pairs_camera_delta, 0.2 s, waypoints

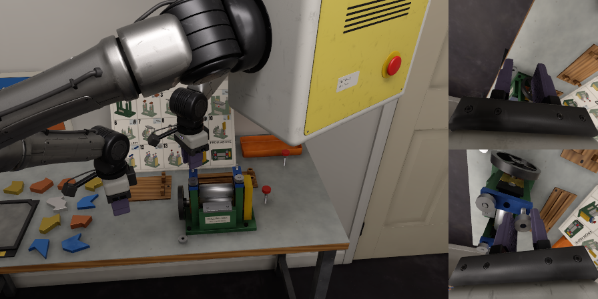R -88 30 1057, 1 82 57, -56 -47 68, 23. L -253 132 932, 1 82 58, -39 -53 76, 31. Base. Camera 830, -1 -82 -57

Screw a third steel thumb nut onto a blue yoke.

R: position x=+1 y=+6 z=+4 rotation rx=+0.4 ry=-0.6 rz=-0.1 grip=-23 | L: position x=+0 y=+0 z=+0 rotation rx=+0.0 ry=-0.1 rz=+0.1 | base forward=+0 left=+0 turn_left=+0.0
